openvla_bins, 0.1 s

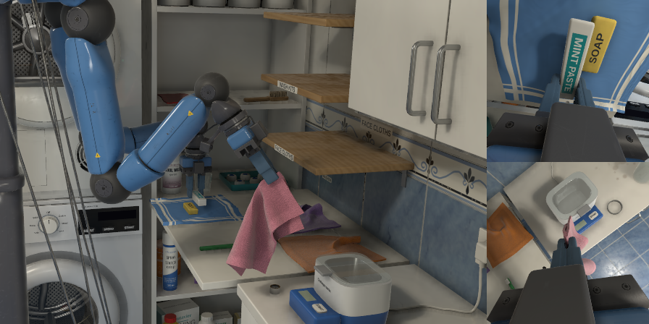R 60 30 1426, 56 82 11, -16 24 -96, 4. L -155 101 2133, -3 97 25, -94 5 -33, 25. Base. Camera 677, 3 -97 -25

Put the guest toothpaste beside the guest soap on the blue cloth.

128 128 128 128 128 128 6 127 130 129 128 128 128 63 128 128 128
